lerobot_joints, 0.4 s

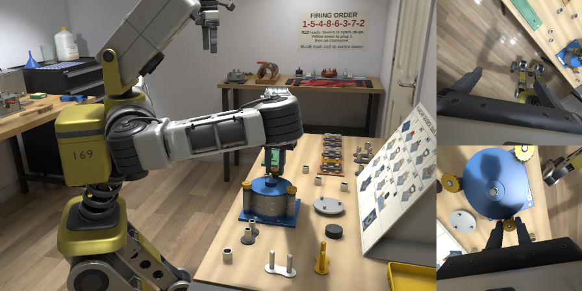R joints 102 21 -99 95 -79 85 -160, 433 -44 921, 0 0 -100, -79 61 0, 26. L joints -10 133 42 84 134 -115 24, 338 340 1229, 0 0 -100, 0 -100 0, 110. Torso joints 344. Base. Camera 54 -972 1366, 21 91 -35, 97 -24 -3
{"right_j1.pos": 101.7, "right_j2.pos": 21.2, "right_j3.pos": -98.6, "right_j4.pos": 95.2, "right_j5.pos": -79.2, "right_j6.pos": 85.1, "right_j7.pos": -159.7, "right_grip.pos": 24, "left_j1.pos": -9.7, "left_j2.pos": 132.6, "left_j3.pos": 41.9, "left_j4.pos": 84.1, "left_j5.pos": 133.8, "left_j6.pos": -115.1, "left_j7.pos": 24.5, "left_grip.pos": 100, "t1.pos": 343.5, "forward.pos": 0.0, "left.pos": 0.0, "turn_left.pos": 0.0}

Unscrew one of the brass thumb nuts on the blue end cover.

{"right_j1.pos": 101.8, "right_j2.pos": 21.2, "right_j3.pos": -98.6, "right_j4.pos": 95.0, "right_j5.pos": -79.2, "right_j6.pos": 85.1, "right_j7.pos": -159.4, "right_grip.pos": 38, "left_j1.pos": -9.7, "left_j2.pos": 132.6, "left_j3.pos": 41.9, "left_j4.pos": 84.1, "left_j5.pos": 133.8, "left_j6.pos": -115.1, "left_j7.pos": 24.5, "left_grip.pos": 100, "t1.pos": 343.5, "forward.pos": -0.2, "left.pos": 0.0, "turn_left.pos": 0.0}
